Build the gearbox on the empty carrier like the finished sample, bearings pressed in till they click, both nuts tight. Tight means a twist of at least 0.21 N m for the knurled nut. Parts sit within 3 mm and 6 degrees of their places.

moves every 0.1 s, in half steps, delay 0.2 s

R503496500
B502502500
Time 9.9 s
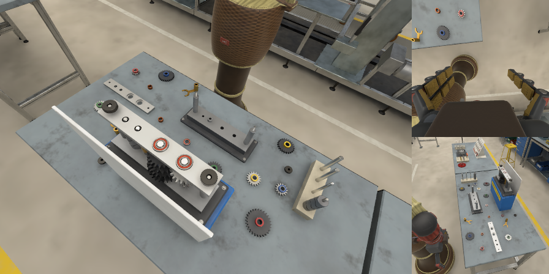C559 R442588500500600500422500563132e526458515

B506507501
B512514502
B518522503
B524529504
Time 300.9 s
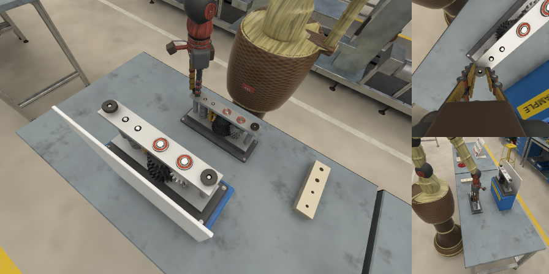C559 R504627374500600500513500401027e549469409

R502498504500622500500
R502498504500622500500
R503498503500622500500
R503498503500622500500
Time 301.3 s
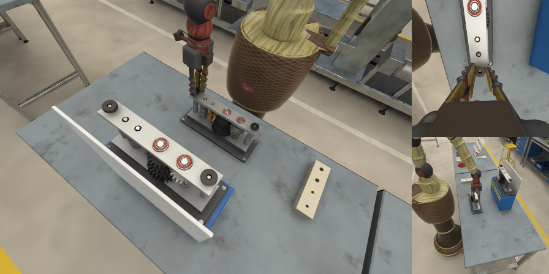C559 R504627374500600500431500428027e549469409

R504498504500622500500
R504498504500624500500
R504498504500624500500
R504498504500622500500
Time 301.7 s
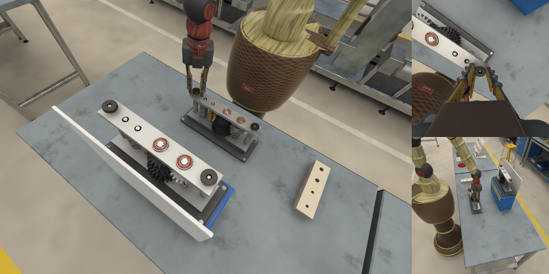C559 R504627374500600500400500509027e549469408

R506498503500622500500
R506498503500622500500
R504496501500622500500
R504496501500622500500
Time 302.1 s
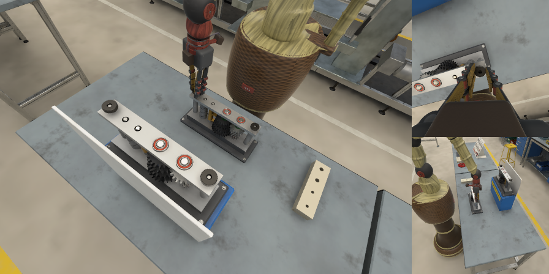C559 R504627374500600500445500584027e549469409

R504496501500622500500
R504496501500622500500
R504496501500624500500
R503496500500624500500
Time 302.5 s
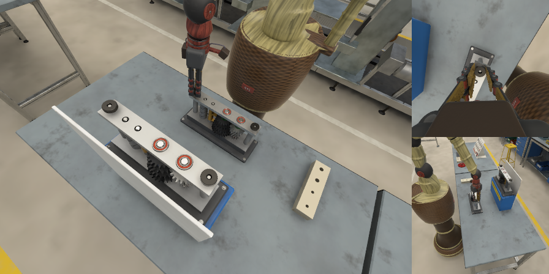C559 R504627374500600500531500595027e549469409

R503496500500622500500
R503496500500622500500
R503496500500622500500
R503496500500622500514
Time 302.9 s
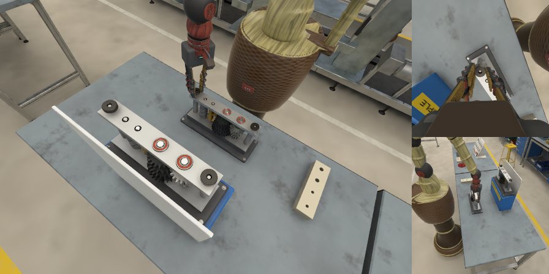C559 R504627374500600500594500535027e549469408

R503496500500622500509
R501496501500614500500
R501496501500572500500
R501496501500528500500
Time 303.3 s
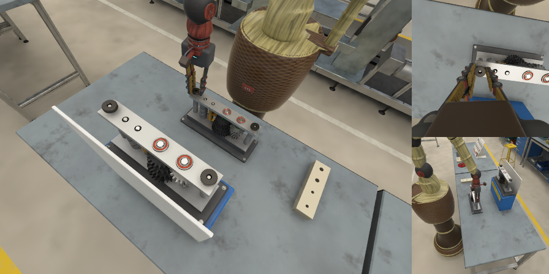C559 R504627374500600500586500449027e549469408

hold
hold
hold
hold
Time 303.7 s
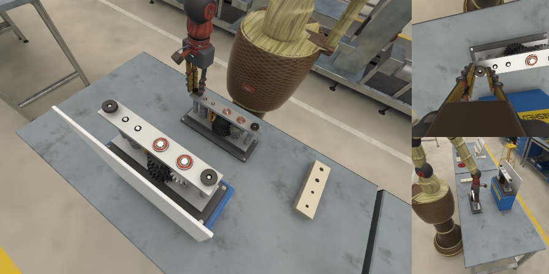C559 R504627374500600500573500431032e549469408

R501498501500450500500
R501498501500400500500
R501496501500378500500
R500496503500378500500
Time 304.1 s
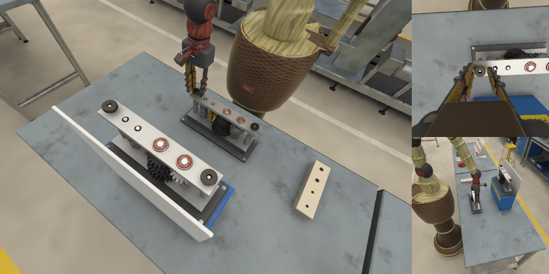C559 R505627374500600500587500451036e549469408

R500498503500378500500
R500498503500378500500
R501496501500378500500
R501496501500378500500
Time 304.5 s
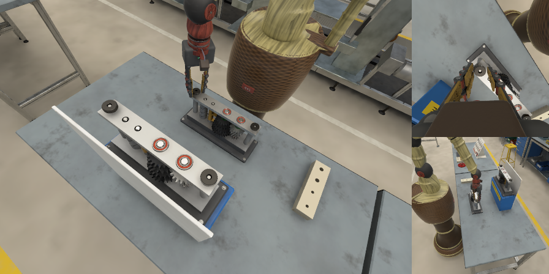C559 R504627374500600500593500537036e549469408

R501498501500378500500
R500498503500378500500
R500498503500378500500
R501496501500378500500
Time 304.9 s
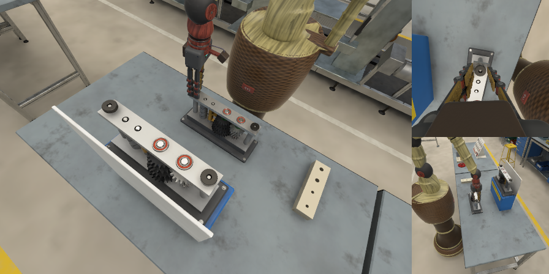C559 R505627374499600500529500596036e549469408

R503496503501378499500
R501498501501378499500
R501498501500378500500
R500498503500378500500
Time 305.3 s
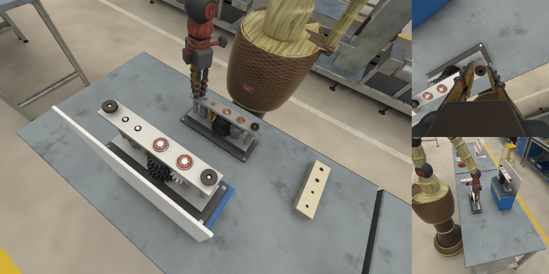C559 R505627374500600500443500582036e549469408

R500496503500378500500
R501498501500378500500
R501498501500378500500
R503498503500376500500
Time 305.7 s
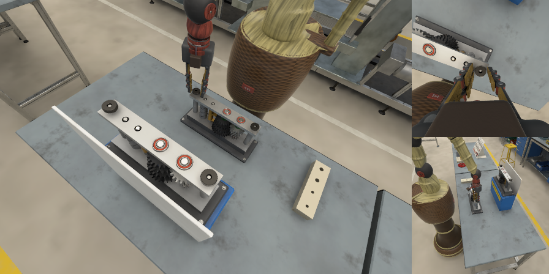C559 R504627374500600500400500507036e548469408

R501496501500376500500
R501496501500378500500
R501498501500378500500
R501498501500378500464
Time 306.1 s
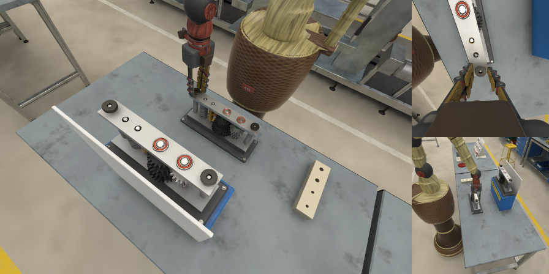C559 R504627374500600500433500426036e548469408

R500496503500378500500
R500496503500386500500
R503498503500428500500
R503498503500482500500
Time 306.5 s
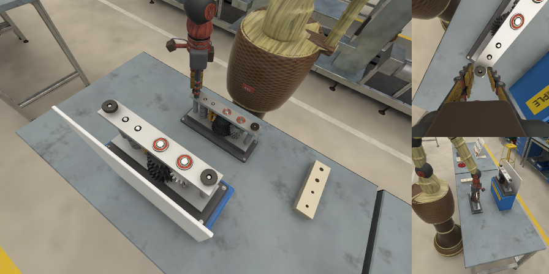C559 R504627374500600500516500401036e548469408

R501496501500546500500
R501496501499594501500
R500496503499618501500
R500496503500622500500
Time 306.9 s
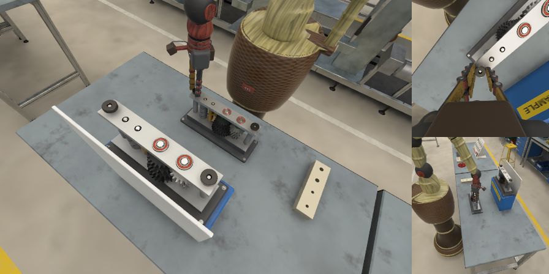C559 R505627374500600500513500401027e548469408

R500496503500624500500
R500496503500624500500
R502496504500622500500
R502496504500622500500
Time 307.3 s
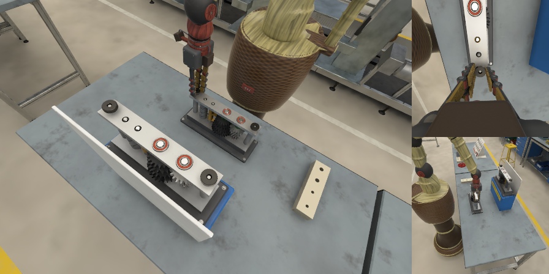C559 R504627374500600500431500428027e548469408

R502496504500622500500
R503496506499622501500
R504496504499622501500
R504496504500624500500
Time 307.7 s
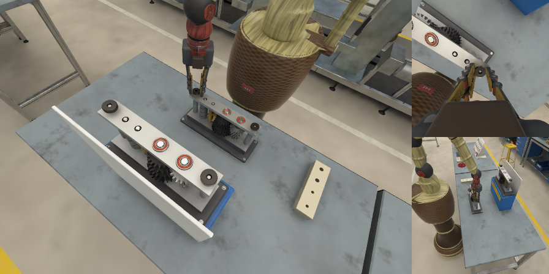C559 R504627374500600500400500509027e548469408

R504496504500624500500
R504496504500622500500
R506496503500622500500
R506496503499622499500
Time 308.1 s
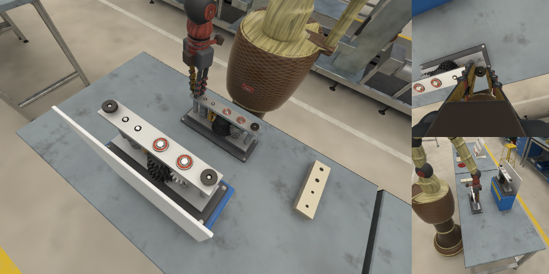C559 R504627374499600500445500584027e548469408

R506494503499622499500
R504494501499622499500
R504494501500622500500
R506494500500622500500
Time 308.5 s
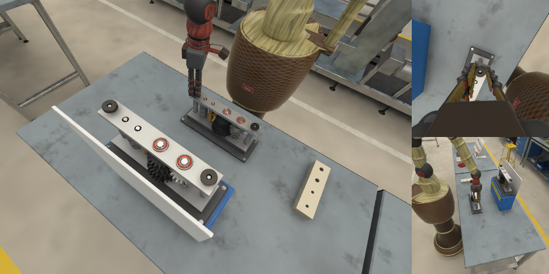C559 R504627374499600500531500595027e548469408

R506494500499622499500
R504494498497624500500
R503494500499624501500
R503494500500622500514
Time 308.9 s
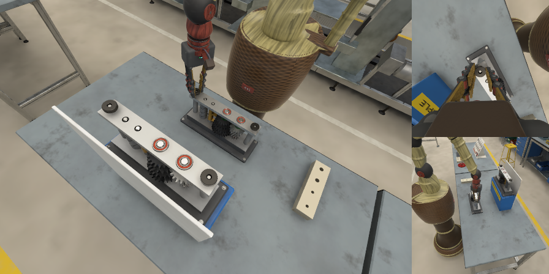C559 R504627374500600500594500535027e548469408

R503494500500622500509
R503494500499614501500
R501494499499572501500
R500494500500528500500
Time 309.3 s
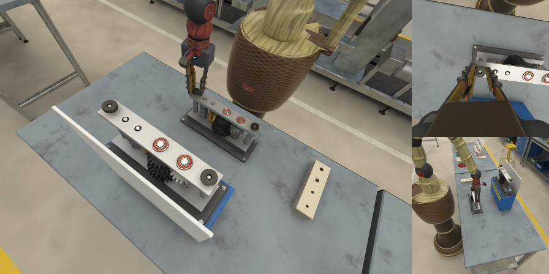C559 R504627374500600500586500449027e548469408

hold
hold
hold
Re510508504
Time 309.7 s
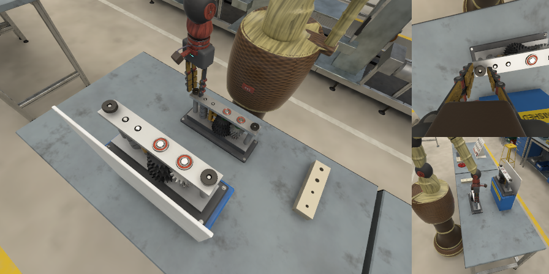C559 R504627374500600500572500431036e548469408

hold
hold
hold
R501498501500450500500
